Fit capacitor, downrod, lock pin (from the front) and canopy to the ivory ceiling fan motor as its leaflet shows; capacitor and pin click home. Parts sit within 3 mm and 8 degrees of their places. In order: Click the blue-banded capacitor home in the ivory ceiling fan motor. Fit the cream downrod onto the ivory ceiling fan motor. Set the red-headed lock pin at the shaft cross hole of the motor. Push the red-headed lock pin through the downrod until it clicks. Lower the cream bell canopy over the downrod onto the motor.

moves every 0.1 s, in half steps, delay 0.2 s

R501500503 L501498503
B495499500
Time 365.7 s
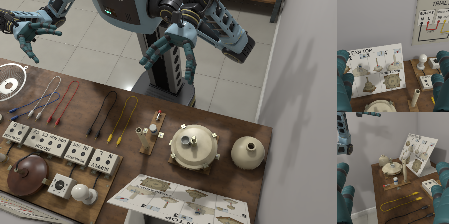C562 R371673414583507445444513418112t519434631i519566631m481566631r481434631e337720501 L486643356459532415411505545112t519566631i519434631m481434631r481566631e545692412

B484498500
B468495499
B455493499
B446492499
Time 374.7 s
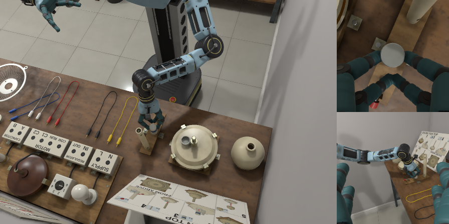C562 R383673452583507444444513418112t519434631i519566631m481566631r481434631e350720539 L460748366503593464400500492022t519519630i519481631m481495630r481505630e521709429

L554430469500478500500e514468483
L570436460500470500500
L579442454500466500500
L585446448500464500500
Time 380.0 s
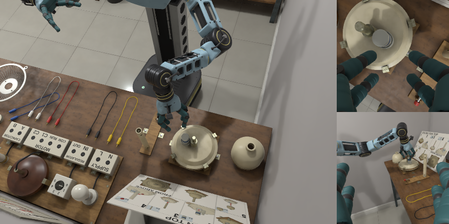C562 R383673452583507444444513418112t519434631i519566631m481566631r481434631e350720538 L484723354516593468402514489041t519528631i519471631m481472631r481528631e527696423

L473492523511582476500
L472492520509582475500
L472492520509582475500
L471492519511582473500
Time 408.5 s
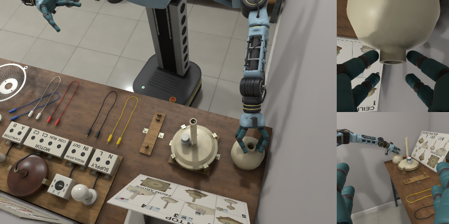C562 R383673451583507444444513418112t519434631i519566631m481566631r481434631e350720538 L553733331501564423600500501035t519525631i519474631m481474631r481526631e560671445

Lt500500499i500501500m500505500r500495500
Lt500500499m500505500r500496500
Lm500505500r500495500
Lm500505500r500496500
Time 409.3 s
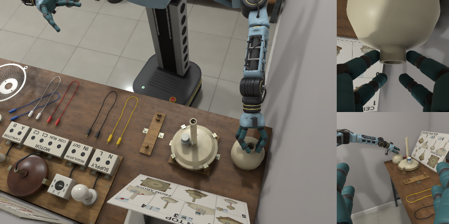C562 R383673451583507444444513418112t519434631i519566631m481566631r481434631e350720538 L553733331501564423600500501032t519524631i519476632m481485631r481516631e560671445

Lm500505500r500496500
Lm500505500r500496500
Lm500505500r500496500
Lm500505500r500496500
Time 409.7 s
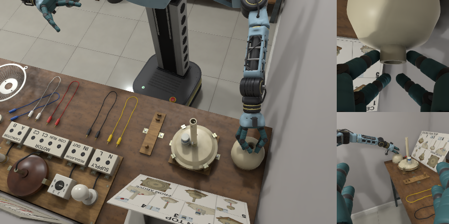C562 R383673451583507444444513418112t519434631i519566631m481566631r481434631e350720538 L553733331501564423600500501033t519525631i519476632m481490631r481512631e560671445

Lr500496500
Li500503499m500502499r500499500
Lt500490497i500519493m500515491r500485492
Lt500479493i500533485m500528481r500472482
Lt500473488i500539478m500535472r500465473
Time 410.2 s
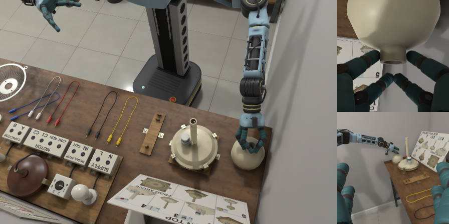C562 R383673451583507444444513418112t519434631i519566631m481566631r481434631e350720538 L553733331501564423600500501032t519525631i519476632m481494632r481509631e560671445

Lr500466474
L499486502i500538478
L499464502
L498434503
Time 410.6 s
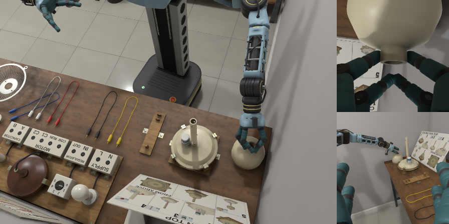C562 R383673451583507444444513418112t519434631i519566631m481566631r481434631e350720538 L553733331501564423600500501027t519522630i519480631m481497630r481506630e560671445

L498402503
L495378504
L492364504
L484362506
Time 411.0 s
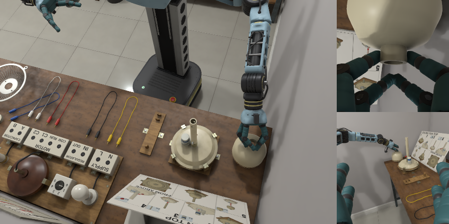C562 R383673451583507444444513418112t519434631i519566631m481566631r481434631e350720538 L553725331501564423600500501027t519522630i519479631m481497630r481506630e561669447

L479362506500502500500
L469364506500504500500
L461366508
L448370509499504502500
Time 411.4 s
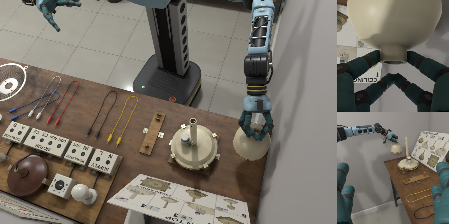C562 R383673451583507444444513418112t519434631i519566631m481566631r481434631e350720538 L551701332501564423600500501027t519522630i519479631m481497630r481506630e562665450

L437376511500506500500
L423384514500508500500
L412394516500510500500
L402404517497510501500e453510445
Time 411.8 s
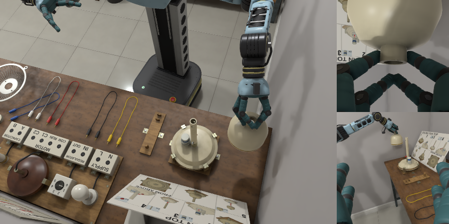C562 R383673451583507444444513418112t519434631i519566631m481566631r481434631e350720538 L543679333499564423600500498027t519522630i519479631m481497630r481506630e560666446

L394412518497510501500e449506442
L389420520498510499500e443498441
L384430519500510500500e438492442
L389454520500510500500
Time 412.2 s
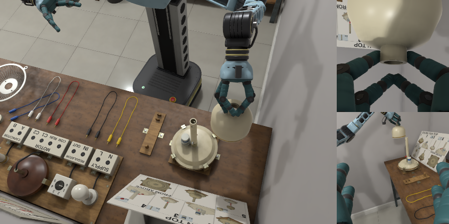C562 R383673451583507444444513418112t519434631i519566631m481566631r481434631e350720538 L527662335494564423600500492027t519522630i519479631m481497630r481506630e554668437

L397488518500510500500
L421520515500508500500
L450538510499506502500
L478536507
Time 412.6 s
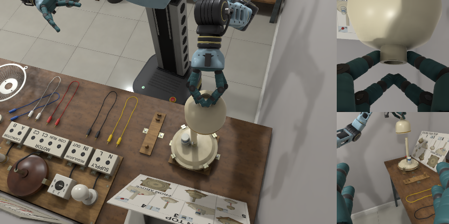C562 R383673451583507444444513418112t519434631i519566631m481566631r481434631e350720538 L508653337490564424599500487027t519522630i519479631m481497630r481506630e545667428

hold
L498506503
hold
hold
